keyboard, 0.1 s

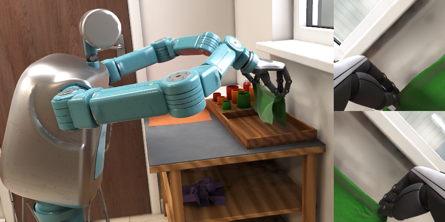R 327 287 1092, 34 94 5, 93 -34 14, 0, tips 15 39 125, 22 49 125, 2 47 124. L 297 288 1291, 34 94 5, -93 34 -13, 0, tips 15 -40 125, 21 -50 126, 3 -46 123. Base. Camera 442, -2 28 96, 100 9 0

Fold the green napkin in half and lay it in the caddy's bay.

R> a2 L> a2
